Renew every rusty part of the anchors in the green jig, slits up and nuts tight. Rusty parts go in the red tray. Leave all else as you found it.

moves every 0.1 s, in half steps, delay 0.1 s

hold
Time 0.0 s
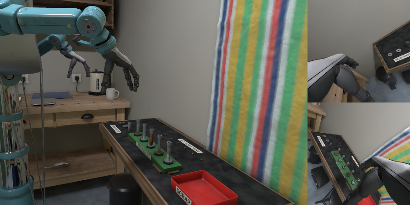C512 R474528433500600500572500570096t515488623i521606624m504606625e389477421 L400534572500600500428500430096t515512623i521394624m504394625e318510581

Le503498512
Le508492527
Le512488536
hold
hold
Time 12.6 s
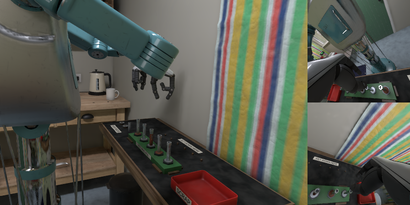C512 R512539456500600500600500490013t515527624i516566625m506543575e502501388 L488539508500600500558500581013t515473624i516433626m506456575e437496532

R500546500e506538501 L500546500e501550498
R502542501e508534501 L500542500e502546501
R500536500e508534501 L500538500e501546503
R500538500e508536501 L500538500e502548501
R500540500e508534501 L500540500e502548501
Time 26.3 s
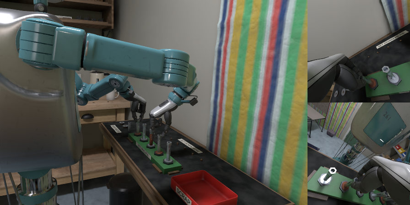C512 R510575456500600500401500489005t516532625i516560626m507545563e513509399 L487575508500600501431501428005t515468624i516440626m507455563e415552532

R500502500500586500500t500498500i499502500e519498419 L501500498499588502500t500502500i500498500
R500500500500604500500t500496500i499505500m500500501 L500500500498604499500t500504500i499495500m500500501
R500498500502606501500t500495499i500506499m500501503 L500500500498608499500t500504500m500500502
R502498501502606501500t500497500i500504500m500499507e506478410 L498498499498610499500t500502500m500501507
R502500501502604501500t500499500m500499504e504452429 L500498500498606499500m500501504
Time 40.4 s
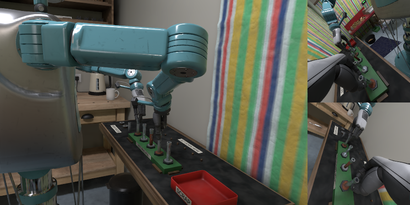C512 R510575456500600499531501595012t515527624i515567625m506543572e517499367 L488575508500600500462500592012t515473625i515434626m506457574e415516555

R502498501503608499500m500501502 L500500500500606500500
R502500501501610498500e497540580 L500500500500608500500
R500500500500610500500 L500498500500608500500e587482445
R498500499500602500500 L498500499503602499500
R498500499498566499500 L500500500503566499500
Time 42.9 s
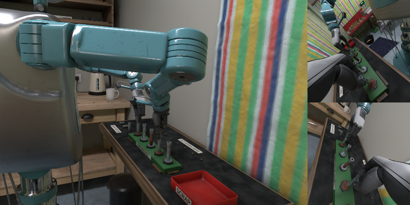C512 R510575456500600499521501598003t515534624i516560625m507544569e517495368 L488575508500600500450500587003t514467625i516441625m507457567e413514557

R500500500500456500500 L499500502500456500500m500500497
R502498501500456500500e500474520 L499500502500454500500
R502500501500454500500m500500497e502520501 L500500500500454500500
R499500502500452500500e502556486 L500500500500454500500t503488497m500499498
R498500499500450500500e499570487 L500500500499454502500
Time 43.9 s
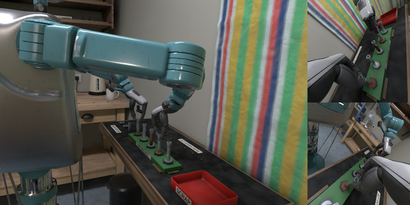C512 R510575456500600500433501575004t515534624i516560625m507545562e517507374 L487575508500600500401500513003t515467625i516441625m507455563e407517557

R498500499498392499500e489506602 L500500500501394498500
R498500499498390499500 L500500500500392500500
R500500500498414499500 L500500500500416500500
R500500500498456499500 L498500499502458501500
L498500499502488501500
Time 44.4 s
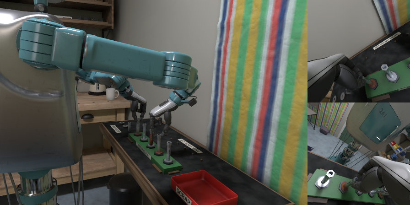C512 R510575457499600500401499489004t515534624i516560625m507545562e513510399 L488575508501600500431500428003t515467625i516441625m507455563e423531546

R501500498
hold
hold
Rt501507498i501493498 Lt502491498i501508498
R500500500501502498500t500502499i500498499 L500500500500502500500t500497499i500503499
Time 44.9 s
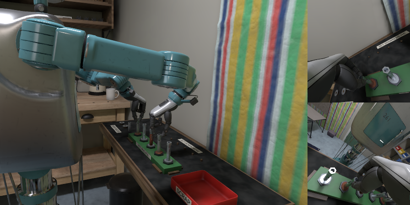C512 R510575456500600500401500487004t515534624i516560625m507545562e513510400 L487575508500600500432500426003t515467625i516441625m507455563e423531546

R500500500500506500500t500499500i500501500 L500500500500508500500t500501500i500499500
R500500500500518500500t500499500i500501500e506494487 L500502500500518500500i500499500e490486513
R500500500500552500500t500498500i500502500 L500502500500550500500t500502500i500498500
R500500500500586500500t500498500i500502500 L500500500500586500500t500502500i500498500
R500500500500604500500t500497500i500503500e517494400 L500500500500604500500t500506500i500495500m500500502
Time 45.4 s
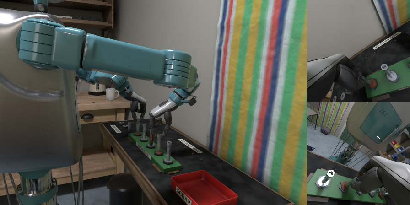C512 R510575456501600500401501514007t515532624i516562625m507545562e515510390 L488575508500600500415500447007t515469625i516438626m507455563e416526552

R502498501502606501500i500501500 L501498498498606499500t500504500m500502504
R502498501502600501500 L500498500497600501500m500501507
R503500499502594501500t500499500m500500501e503466431 L500498500498594499500i499499500m500500504e480446520
R502500501503582499500t500499500i499501500m500499505 L500498500498582499500t500500499m500500503
R500498500502564501500m500499506e501450474 L502498501498564499500m500500502
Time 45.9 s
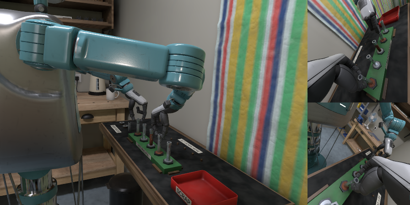C512 R511575456501600499444501583010t515529624i516564625m507545562e517505372 L487575508499600501404499527013t515473625i516434626m507457569e407516558

R500498500502554501500t500499500i499502500m500497506 L502498501498552499500
R502500501500552500500m500499506e500446504 L502500501500550500500m500500502
R498500499499550502500m500500505 L500500500500552500500m500500502
R498500499501550503500 L500500500500552500500m500500502
R500500500502552501500 L500498500500552500500m499500502
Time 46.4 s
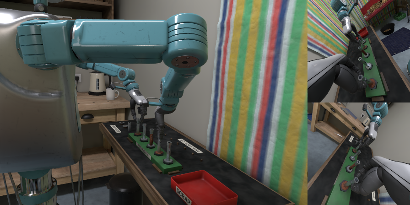C512 R510575456500600499493501600011t515528624i515566625m507543572e517492370 L487575508500600500430500571013t515473624i515434626m507457571e410511558

R502500501500554500500m499500502 L499498497500552500500t500499500m499500502
R502500501500560500500 L501500498500560500500m500499502
R502500501501580498500e500548511 L500502500500580500500
R504498502501600498500 L500500500500598500500
R502498501503608499500e501544562 L500500500500606500500e586500456
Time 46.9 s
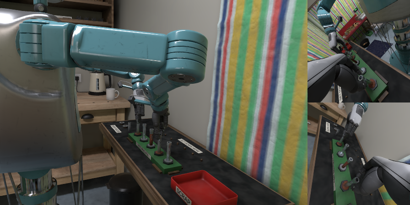C512 R510575456499600499547501588012t515528624i515566625m506543574e517502368 L487575508500600500479500598012t515472624i515434626m506457574e420514554

R500500500503608499500 L500500500500608500500
R500500500500608500500e490538590 L500500500500608500500e585488444
R498500499498596499500 L499500502502594501500
R498500499498556499500 L499498502503556499500
hold
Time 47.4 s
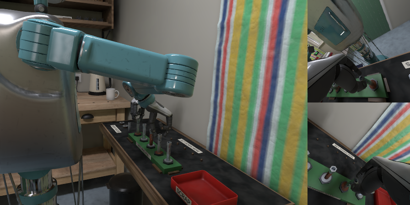C512 R511575456500600501599500513012t515528624i515566625m506543574e515513387 L487575508500600499567501574012t515472624i515434626m507456574e441513541

hold
hold
Rt500503500i500497500 L502502501t500497501i500506500
Rt500505500i500496500 Li501507500
Ri500496500 Lt500496500i501507499
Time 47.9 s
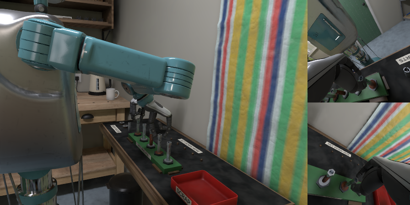C512 R511575456500600500600500505011t515528624i515566625m506543574e514514389 L487575508500600500573500568011t515472624i515435626m507456574e442513540

R500500500500496500500t500504500i500495500 L500500500500498500500t500494500i501507500
R500500500500492500500t500504500i500496500 L500500500500492500500t500494500i501506500
R500500500500482500500t500502500i500495500 L500500500500482500500t500496499i500503499
R502500501500448500500t500502499i500497499e510476458 L500502500500448500500t501493497i501507496m500500498e467498529
R501502503500414500500t501506498i501494498m500500498 L500502500500414500500t502489496i502510495m500500497
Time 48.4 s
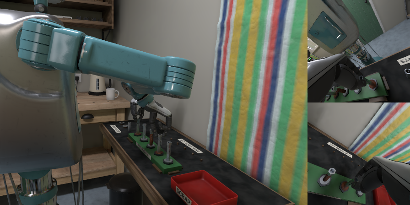C512 R511575456500600500599500512004t515533625i515561626m506543574e515513387 L487575508500600500568500573005t515468625i516441627m507456574e441513541

R500500500500396500500t501511496i502491496m500500497e508460416 L500500500500396500500m500500497
R498500499500392500500 L500498500500392500500t502489497m500500497
R498500499499392502500i501490497m500500497 L502498501498392499500i501510497m500500497
R498500499499396502500m500500497e501444463 L502498501498396499500m500500497e421484539
R499498502502418501500m500500497 L500498500498418499500
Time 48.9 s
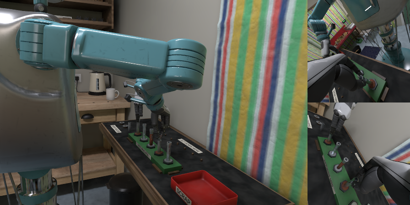C512 R510575456500600499553501585003t516534624i516561625m506543571e517504369 L488575508500600501486499599004t514468624i517442625m507456570e422513554

R502498501502442501500e501442512 L500498500498442499500m500500497
R500500500500454500500m500500497 L500500500501456498500
R500500500500458500500 L499500502501458498500
R500500500500458500500e500476520 L499500502500456500500m500500497
R502500501500454500500m500500497e502520501 L500500500500454500500
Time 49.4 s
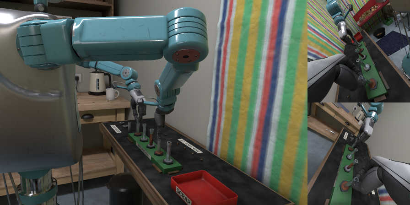C512 R510575456500600500496500600003t516534624i516560625m506544567e517488372 L488575508500600500432500573004t514468624i516442625m507456566e411509559

R499500502500450500500e502558486 L500500500500452500500
R498500499500450500500e500574485 L500500500500452500500t503489497m500499498
R498500499500450500500m500501498e498568495 L500500500500450500500
R498500499500436500500 L499500502499436502500
R498500499498418499500 L499500502500420500500
